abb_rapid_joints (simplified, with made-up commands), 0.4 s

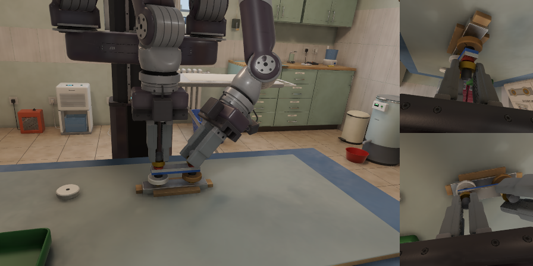R joints -23 47 26 75 0 32 23, 472 -10 89, -1 0 -100, 0 100 0, 14. L joints 1 29 74 49 69 44 -139, 473 55 78, 14 -65 -75, 98 20 1, 24. Torso joints 837. Base. Camera 952 -73 308, -90 27 -34, 26 96 6
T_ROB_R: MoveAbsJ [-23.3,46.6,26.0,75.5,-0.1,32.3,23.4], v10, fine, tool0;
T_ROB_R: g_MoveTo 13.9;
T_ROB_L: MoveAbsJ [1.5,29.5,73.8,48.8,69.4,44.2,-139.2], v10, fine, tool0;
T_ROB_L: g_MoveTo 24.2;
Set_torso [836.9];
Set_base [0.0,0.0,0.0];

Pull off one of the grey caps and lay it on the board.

T_ROB_R: MoveAbsJ [-23.1,45.3,25.8,76.2,0.0,33.2,23.1], v30, fine, tool0;
T_ROB_R: g_MoveTo 0.0;
T_ROB_L: MoveAbsJ [1.0,31.0,73.5,47.8,69.6,43.9,-139.3], v20, fine, tool0;
T_ROB_L: g_MoveTo 0.1;
Set_torso [836.0];
Set_base [0.1,-0.2,0.0];
